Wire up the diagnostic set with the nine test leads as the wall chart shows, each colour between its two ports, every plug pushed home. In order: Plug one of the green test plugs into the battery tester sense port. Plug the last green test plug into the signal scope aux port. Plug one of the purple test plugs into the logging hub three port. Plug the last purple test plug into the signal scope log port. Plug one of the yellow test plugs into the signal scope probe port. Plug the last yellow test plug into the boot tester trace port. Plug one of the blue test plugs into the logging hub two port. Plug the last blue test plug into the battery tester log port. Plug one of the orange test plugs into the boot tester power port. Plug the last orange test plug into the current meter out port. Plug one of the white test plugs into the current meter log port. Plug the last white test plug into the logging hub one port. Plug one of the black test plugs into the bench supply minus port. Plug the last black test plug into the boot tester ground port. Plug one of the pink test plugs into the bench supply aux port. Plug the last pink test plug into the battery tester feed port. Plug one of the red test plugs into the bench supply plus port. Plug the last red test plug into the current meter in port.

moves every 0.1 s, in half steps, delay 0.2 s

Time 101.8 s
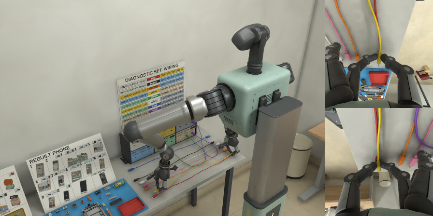C530 R605817648515598515435499576003t500488644i523585641m500509646r477592638e639709682 L489812569481598492546502411003t500512644i523415641m500491646r477408638e465692531

R509460487499468502500i500495503r500497502 L511466488499536497500i500505502r500507504
R511464483497466501500i500496502 L512470482499536497500i500504502
R513466485497466501500e500480510 L512474482499536497500r500506503
R510468485497466501500e498480511 L510478490499536497500r500506503
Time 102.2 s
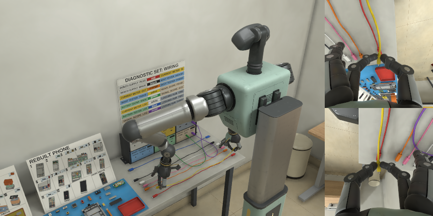C530 R606809646511598517420498560003t500488644i523580644m500509646r477589640e640706684 L490806567481598496524501403003t500512644i523420644m500491646r477414641e465688526

R500470490497466498500r500498501e492482509 L505482506499536497500
R488472497497466498500e478472511 L503486524498536499500m500535477r500505502
R471476507498466499500e462460513 L501492544500536500500
R459478513500466500500r500498501e463464511 L497498561500536500500
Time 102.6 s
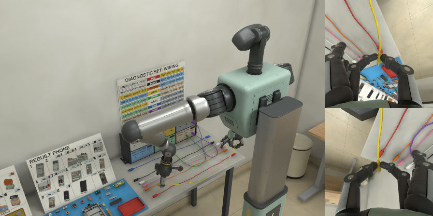C530 R606802644507598517407500537003t500488644i523578645m500509646r477587641e640702686 L492802567482598501496500400003t500512644i523422645m500491646r477420644e465684519

R448478520500466500500r500497501e470470509 L495500572500536500500
R443478524498466499500e474472506 L496500577502536501500
R440478524500466500500r500497502e472472505 L496498577502536501500e496502563
R438478523500466500500r500495502e473472504 L496500577502538501500
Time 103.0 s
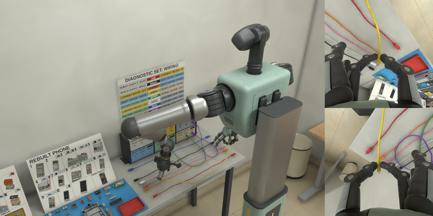C530 R596798647502598517401500512003t500488644i523578645m500509646r477584642e632694689 L490802581483598506468500405003t500512644i523422645m500491646r477423645e464685527

R438476523500468500500e476474503 L496500577502536501500
R437474525500468500500r500498501e478472504 L496500577500536500500
R437474525499466502500r500498501e479470503 L495500581499536502500
R436474527499466502500 L495500586502536501500
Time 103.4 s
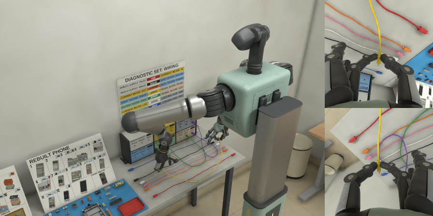C530 R581793653498598517401500486003t500488644i523578645m500509646r477579645e626688689 L489802598485598511443501418003t500512644i523422645m500491646r477423645e463686540

R430474528500466500500 L493500592502536501500
R426476530500466500500 L492500596502534501500
R428480528500472500500 L491506595502528501500
R434484525500478500500 L488512589502522501500
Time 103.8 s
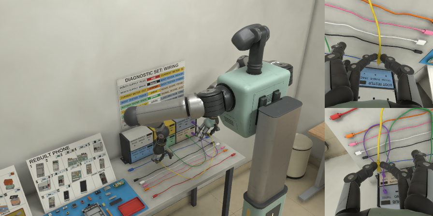C530 R566788659493599516408500460003t500488644i523578645m500509646r477578645e621682689 L487803618488598515423500437003t500512644i523422645m500491646r477423645e464687553

R447488522502482501500 L485518568500514500500e520506560
R460490516501488503500 L485522548500506500500
R481494506499494502500 L484522535502502501500
R496496499 L486524524
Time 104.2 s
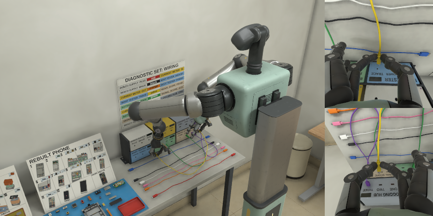C530 R552785665491598515416500446003t500488644i523578645m500509646r477578645e614679688 L484807636491598517414501448003t500512644i523422645m500491646r477423645e468689568

L489520519
L490514515
L496506509
hold
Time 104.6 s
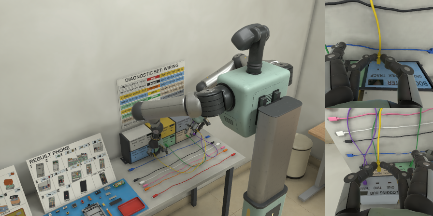C530 R550784665490599514417500444003t500488644i523578645m500509646r477578645e613678688 L481812641491598517414501449003t500512644i523422645m500491646r477423645e471692573

hold
L502498497
hold
hold
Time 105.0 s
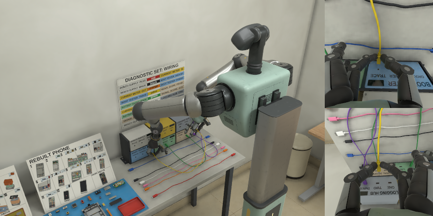C530 R550784665490599514417500445003t500488644i523578645m500509646r477578645e613678688 L480813642490598517414501449003t500512644i523422645m500491646r477423645e472693574

hold
L501496503t500475486m500540471
L498496506500502500500t500474485m500541469
L497496508m500542469
L497496508
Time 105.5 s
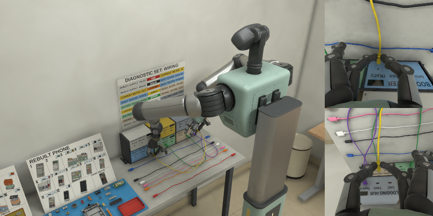C530 R550784665490599514417500445003t500488644i523578645m500509646r477578645e613678688 L480813643491598517414501449003t500512644i523422645m500491646r477423645e472693574

L497496508
L497496508
L498498506
L497498505
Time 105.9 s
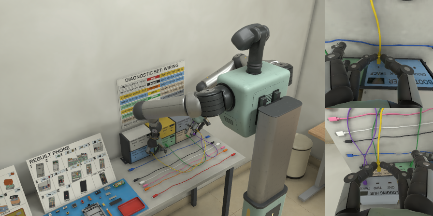C530 R550784665490599514417500445003t500488644i523578645m500509646r477578645e613678688 L479812645491598517414501450003t500512644i523422645m500491646r477423645e472693576

L497498505
L498498503
hold
hold
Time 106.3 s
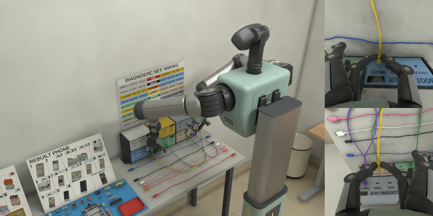C530 R550784665490599514417500445003t500488644i523578645m500509646r477578645e613678688 L478812646491598517414501450003t500512644i523422645m500491646r477423645e473693577

L501496503502502501500
L498496506
L497496508500502500500
L496498509
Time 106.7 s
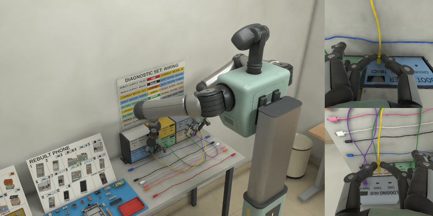C530 R550784665490598514417500445003t500488644i523578645m500509646r477578645e613678688 L477812646491598518413501450003t500512644i523422645m500491646r477423645e473693577

L495498511502502501500
L495496514
L495496514502502501500
L494496515502502501500
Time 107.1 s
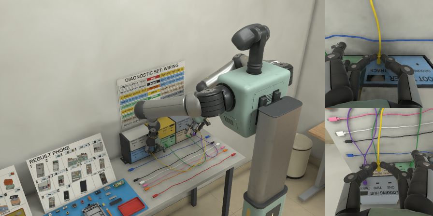C530 R550784665490598514417500445003t500488644i523578645m500509646r477578645e613678688 L477813647491598518412501452003t500512644i523422645m500491646r477423645e474693578

L493494514502502501500
L492494516
hold
R502500501
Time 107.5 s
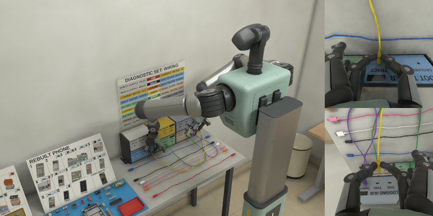C530 R550784665490598514417500445003t500488644i523578645m500509646r477578645e613678687 L477813648491598517412501453003t500511643i523422645m500491646r477423645e474693579

hold
hold
L492494519
L491494523502502501500
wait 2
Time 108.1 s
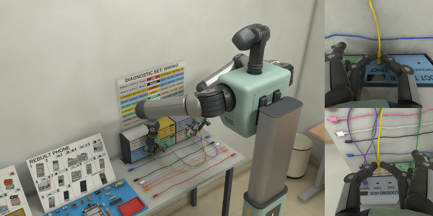C530 R550784665490598514417500445003t500488644i523578645m500509646r477578645e613678688 L476813649492598517411500454003t500511643i523422645m500491646r477423645e475693580

hold
R488520504500498500500 L500494507t500475486m500540472
R472544510502496501500e472524484 L504496501t500481490m500531481
R461558512502496501500e463530477 L504496501t500493497m500512495
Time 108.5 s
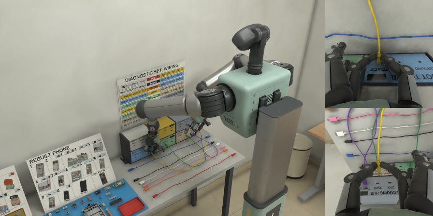C530 R550785665490598514417499444003t500488644i523578645m500509646r477578645e613678688 L476813649492598517411500454003t500511643i523422645m500491646r477423645e475693580

R456562511502494501500 L504496501t500501500m500501500
R458560515 Lm500499500
R465556520502496504500 L503494499
R474544521 L505486496t500500499m500500499
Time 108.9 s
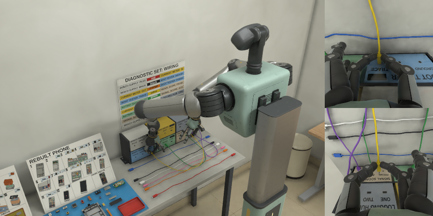C530 R539800669490598515419500441003t500488644i523578645m500509646r477578645e604687681 L476813649491598517411500454007t500513644i523422645m500489647r477423645e474693579

R479534520 L510476490t500502500m500498499
R481530524 L519462476t500504500m500497499
R483526525 L528454463i500492496m500495500r500492496e478470473
R488522521 L531448451500498500500t500503501i500486492r500486492e475466466
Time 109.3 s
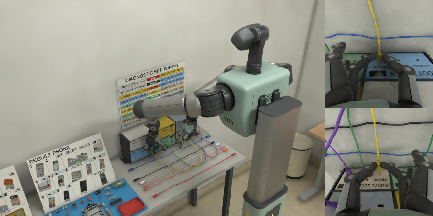C530 R534808673488598515420500440003t500488644i523578645m500509646r477578645e601692678 L477809647491598518411500454008t500514643i523422645m500488646r477423645e473691577

R490514515 L534448443500494500500t500502501i500486492m500497501r500486492
R497508508 L528446437497484501500t500504501i500487491m500496500r500487492
L520448431493474503500i500489492r500490494
R503498499 L509456436492468504500i500491493m500497500r500492494
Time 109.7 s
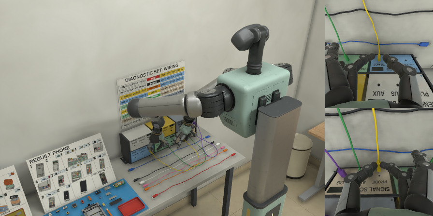C530 R531813678488598515420500440003t500488644i523578645m500509646r477578645e598695675 L484798636490598518413500451017t500518644i523409638m500484647r477410638e467685568

L501466445493466503500t500502500r500493495
L494472455492466502500i500496497
R503498499 L489480463491466503500e500488507
L485486468492464504500r500496496
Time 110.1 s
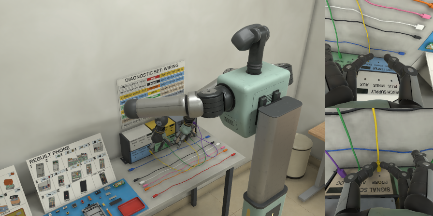C530 R531813678488598515420500440003t500488644i523578645m500509646r477578645e598696674 L484789623485598510427496432022t500521645i523399631m500480646r477401633e464681560

L485490473492466504500
L482492476492466504500
L480494479493464503500r500497498
L477496480493466503500
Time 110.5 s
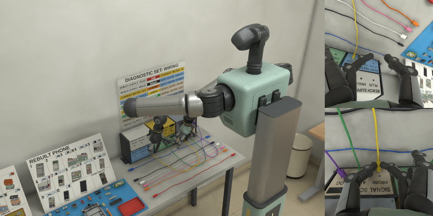C530 R531813678488598515420500440003t500488644i523578645m500509646r477578645e598696674 L480786616481598500448490415023t500521645i523397629m500480647r477400632e464679560

L477496480492466504500r500497497e504492519
L476498481492466504500e504480527
L475498483494466505500e503478524
L475498483494466505500e504484522
